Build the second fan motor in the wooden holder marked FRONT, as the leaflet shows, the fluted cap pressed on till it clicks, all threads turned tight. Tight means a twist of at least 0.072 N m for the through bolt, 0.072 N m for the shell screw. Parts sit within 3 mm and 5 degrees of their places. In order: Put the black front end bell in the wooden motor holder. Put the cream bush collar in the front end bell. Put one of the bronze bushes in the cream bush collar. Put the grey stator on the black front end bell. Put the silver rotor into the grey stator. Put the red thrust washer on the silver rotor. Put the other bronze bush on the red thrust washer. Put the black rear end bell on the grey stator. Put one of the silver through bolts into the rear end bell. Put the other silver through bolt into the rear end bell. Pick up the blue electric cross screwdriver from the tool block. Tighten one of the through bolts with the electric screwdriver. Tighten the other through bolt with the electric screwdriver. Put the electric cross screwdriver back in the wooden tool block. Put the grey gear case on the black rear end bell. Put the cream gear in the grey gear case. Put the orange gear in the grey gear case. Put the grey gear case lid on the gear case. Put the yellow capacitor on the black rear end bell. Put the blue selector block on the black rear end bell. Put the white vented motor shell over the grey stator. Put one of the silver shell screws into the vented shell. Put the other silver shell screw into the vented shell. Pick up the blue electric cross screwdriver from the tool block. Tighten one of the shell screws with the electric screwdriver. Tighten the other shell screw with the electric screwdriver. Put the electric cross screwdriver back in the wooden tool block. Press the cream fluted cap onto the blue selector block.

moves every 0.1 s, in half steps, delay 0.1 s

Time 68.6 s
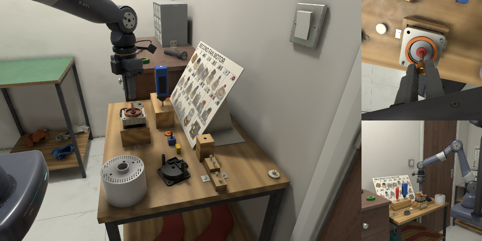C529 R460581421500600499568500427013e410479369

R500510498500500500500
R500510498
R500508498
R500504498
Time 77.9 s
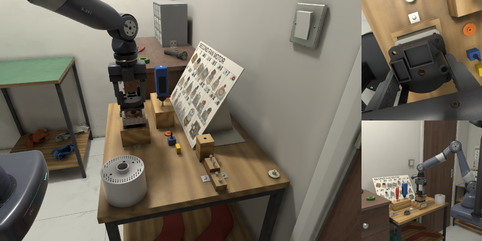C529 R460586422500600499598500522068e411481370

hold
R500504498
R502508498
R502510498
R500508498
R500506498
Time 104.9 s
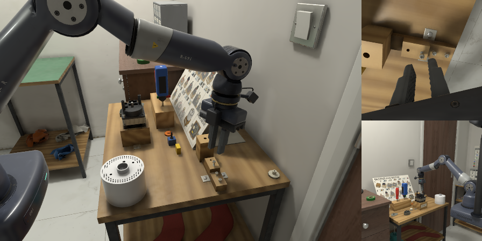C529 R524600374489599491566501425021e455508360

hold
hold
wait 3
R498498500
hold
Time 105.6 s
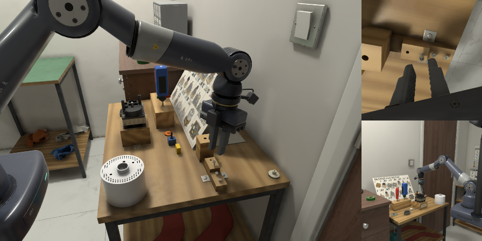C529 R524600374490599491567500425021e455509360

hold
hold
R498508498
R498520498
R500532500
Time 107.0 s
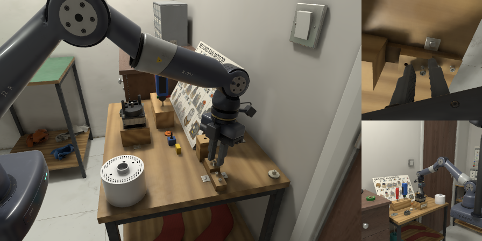C529 R524610374490599491567500425021e457513361

hold
R500498498
hold
hold
R498490498
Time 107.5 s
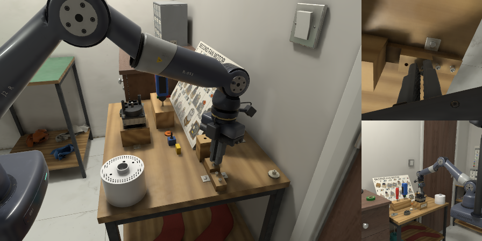C529 R524610374490599491567500425008e458513361

R498474498
R496448501
R495422503
R479410517
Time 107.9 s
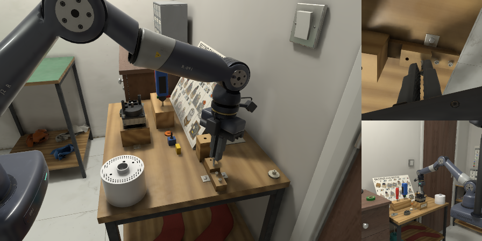C529 R524604374490599491567500425008e456510360

R461406535
R439414555
R424426570500498500500
R414440581
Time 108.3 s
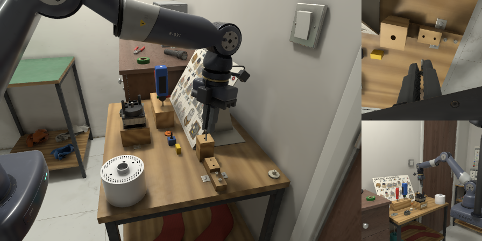C529 R517585382490599491567500425008e446500362

R412452583
R407460587498500502500
R405466589
R406472591500498502500
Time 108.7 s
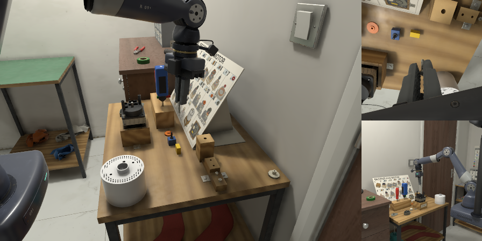C529 R498574400490599490567499426008e433490368

R405474589
R405480587
R412488581
R427498568
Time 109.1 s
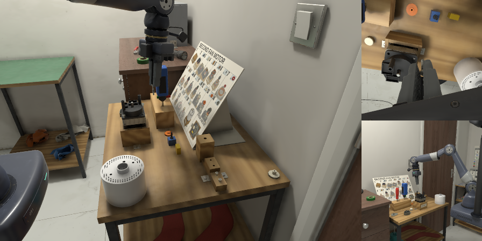C529 R478569420490599489568499427008e422486374

R449512546
R473532525
R490552508
R498558500
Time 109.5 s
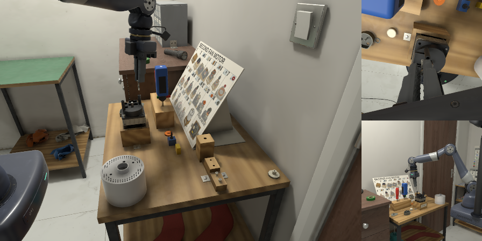C529 R467572432490599489568499427008e418487379

R500550498
R502534498
R500514498
R499502496
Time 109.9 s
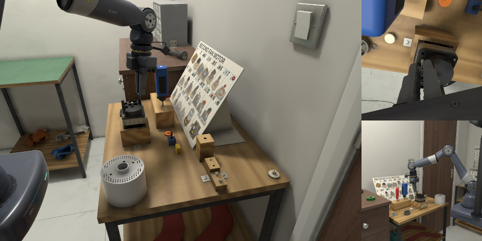C529 R466583432490599490568499427008e420489381

R499498496
hold
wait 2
R501498496
hold
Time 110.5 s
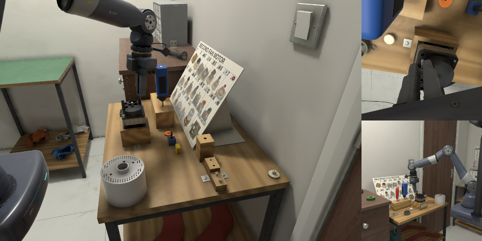C529 R467583432490599490568499427008e420489381

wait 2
R500500498
R502504498
R502508498500500502500
R500510498
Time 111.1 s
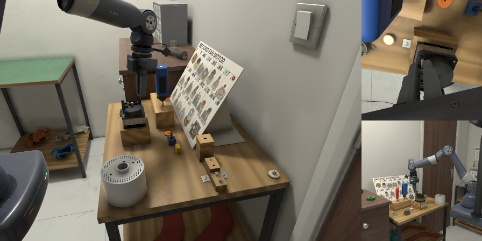C529 R467584432490599490568499427008e421490381

R500510498
R500506498
R500504498
R500504498
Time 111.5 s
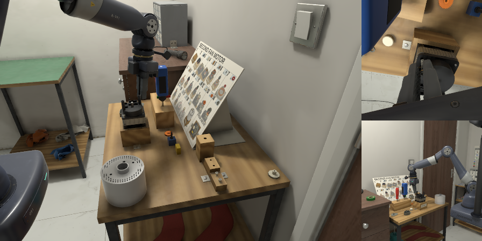C529 R467586432489599490568500427008e422490382

R500504498
R500504498
R497506497
R497508497
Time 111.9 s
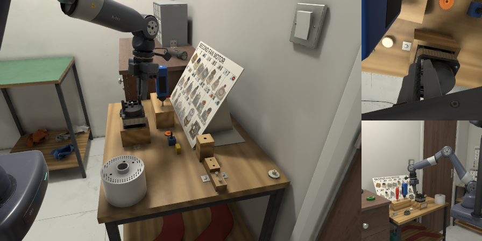C529 R467587432489599490568500427008e422491382

R500508498
R500510498
R500498498
hold
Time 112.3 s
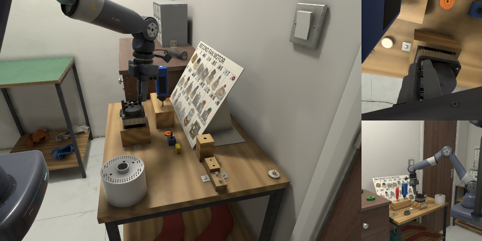C529 R467588432489599490568500427008e422491383

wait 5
R500502498
R500508498
R500512498
R500498498
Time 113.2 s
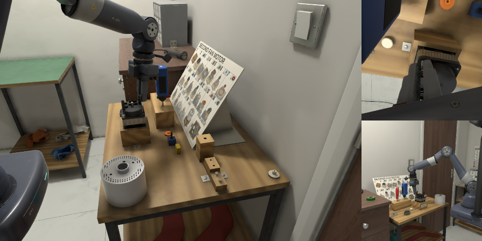C529 R467588432489599490568500427008e422491383

hold
hold
hold
hold
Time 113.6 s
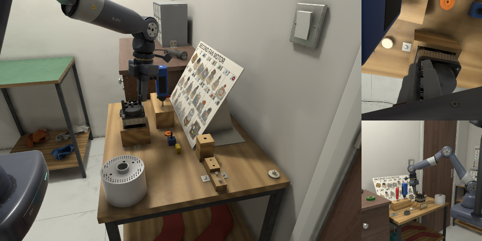C529 R467588432489599490568500427008e422491383

hold
hold
R497500497
R497500497502500500500
R497500497
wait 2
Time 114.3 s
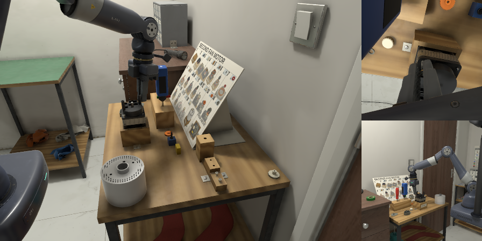C529 R467588432489599491568500427008e422491382

R499500496
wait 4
R500500498
hold
hold
R500504498
R499508496
R500498498
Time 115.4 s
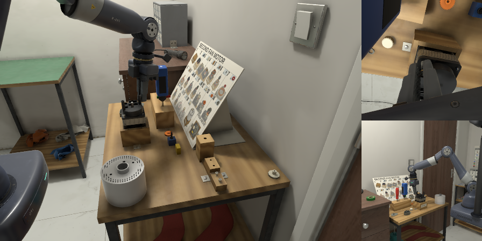C529 R467588432489599491568501427008e422491382

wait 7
R500500498
hold
R497500497
hold
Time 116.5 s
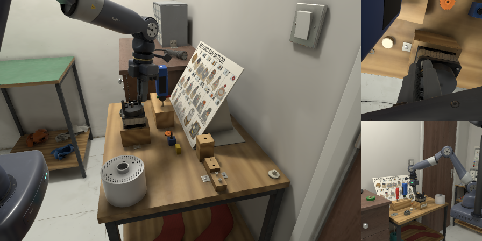C529 R467588432489599490568501427008e422491382

hold
R499500496
hold
R501500496
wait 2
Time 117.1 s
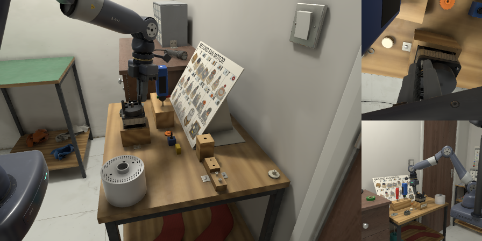C529 R467588432489599491568501427008e422491382

R500500498
hold
R500502498
R498506498
R498510498
R500498498
hold
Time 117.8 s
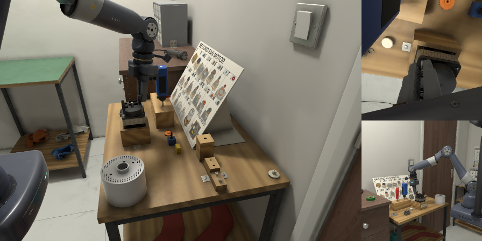C529 R467588432489599491568500427008e422491382

hold
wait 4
R498496498
R498494498
R500494498
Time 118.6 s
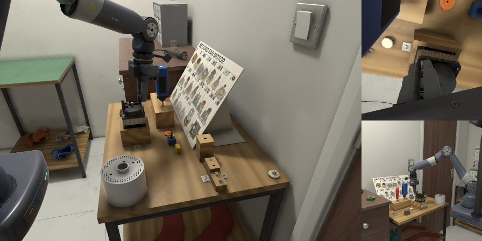C529 R467588432489599491568501427008e422491382

R499494496
hold
hold
hold
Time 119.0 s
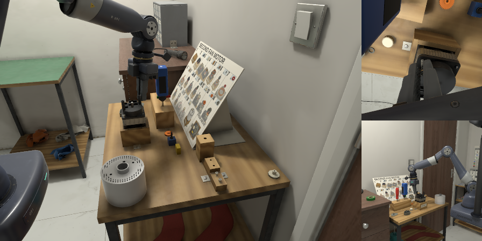C529 R467587432489599491568501427008e422490382

R500502498
R500506498498500502500
R500508500
R500510498
R500512498
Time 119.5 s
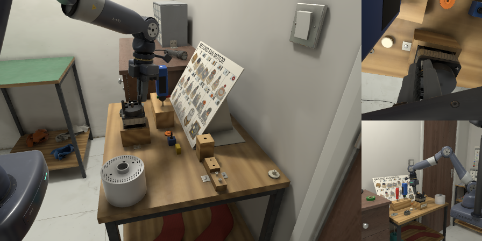C529 R467588432488599490568501427008e422491383

R500498498
hold
hold
hold
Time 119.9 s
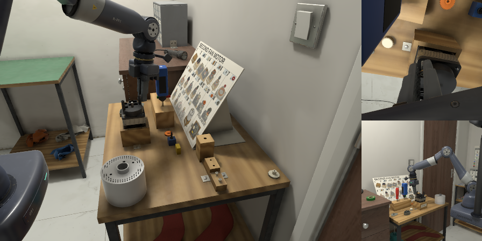C529 R467588432488599490568501427008e422491383

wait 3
R498500498
hold
hold
R497500497502500500500
hold
hold
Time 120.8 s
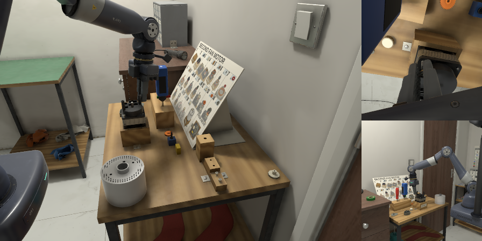C529 R467589432488599490568501427008e422491383

R499500496
hold
R501500496
hold
R502500498
hold
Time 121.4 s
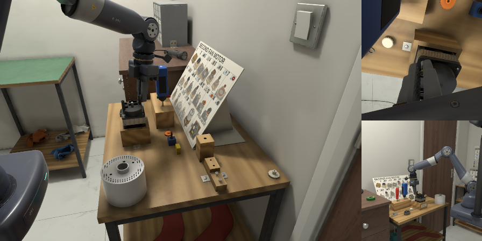C529 R467589432488599491568501427008e422491382

R500500498
R498502498
R498504498
R498510498
R498514498
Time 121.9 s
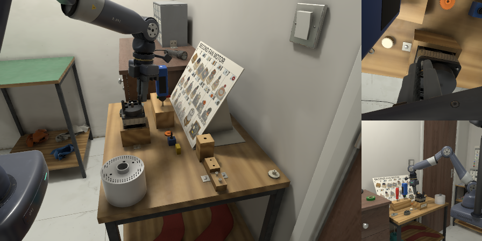C529 R467589432488599490568501427008e422491383

R500498498
hold
hold
hold
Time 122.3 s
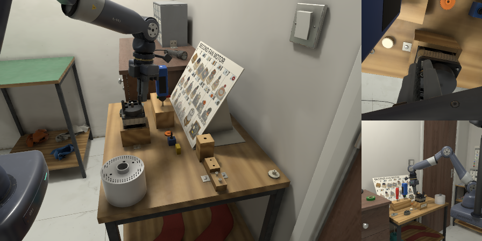C529 R467589432488599491568501427008e422491382

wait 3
R498500498
hold
R497500497
R497498497
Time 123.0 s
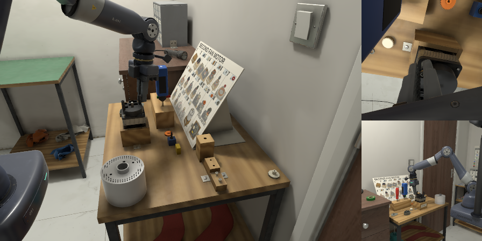C529 R467589432488599491568501427008e422491383

hold
R497498497
R499498494
hold
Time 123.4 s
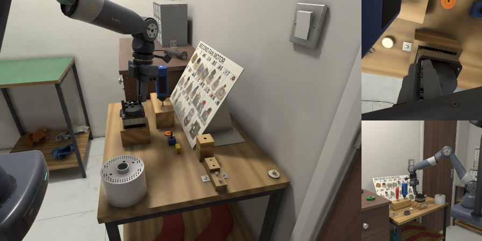C529 R467589432488599491568501427008e422491382

hold
R502500498
hold
R500498500
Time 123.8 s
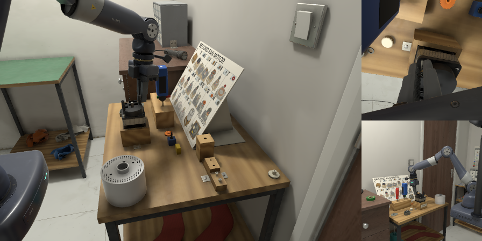C529 R467589431488599491568501427008e422491382

R498500500
hold
R499504496
R499508496
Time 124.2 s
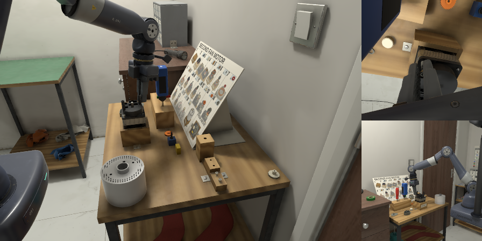C529 R467589432488599491568501427008e422491383

R499510496
R500510498
R500510498
R500512498
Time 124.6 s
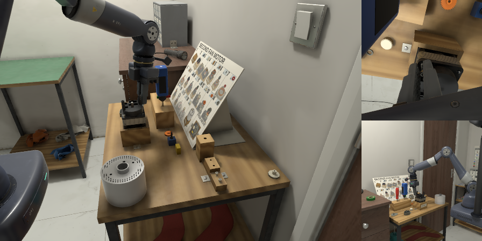C529 R467591432488599491568501427008e423492383

R500498498
hold
hold
hold
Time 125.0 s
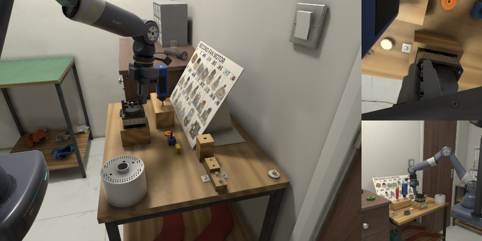C529 R467591432488599491568501427008e423492383

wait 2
R500498498500500500510
R498500498500500500505
hold
R499498496
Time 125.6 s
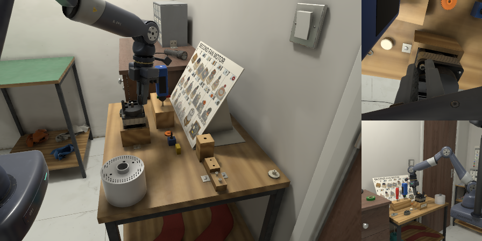C529 R467591432488599490568501427013e423492383

hold
R500490498
R500476498
R500452498
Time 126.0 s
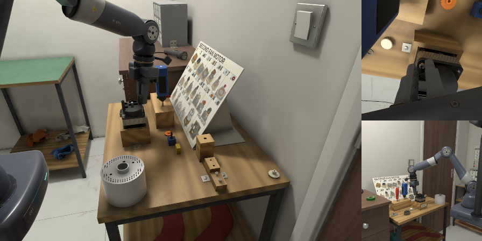C529 R467590432488599490568501427013e423492383

R499428496
R503410503501512496500
R511402512502528491500
R522414526504540489500
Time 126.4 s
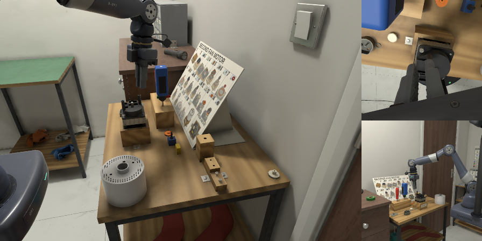C529 R468574433490599492563500422013e419488379

R534434540504546489500
R544456552506546488500
R555472561506544490500
R550484556506536492500
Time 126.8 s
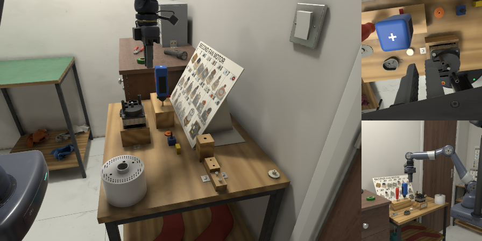C529 R476561442497600497534499406013e420489381

R536494541505522495500
R519498520502510498500
hold
hold
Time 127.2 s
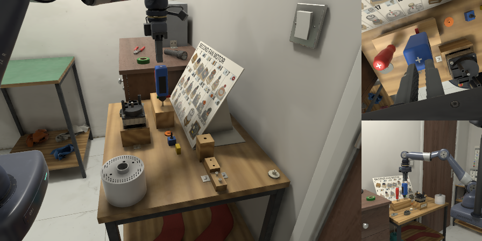C529 R483560450499600499520500402013e426497388

R497498497502500498500
hold
R500498498500500500540
R500502500500498500540
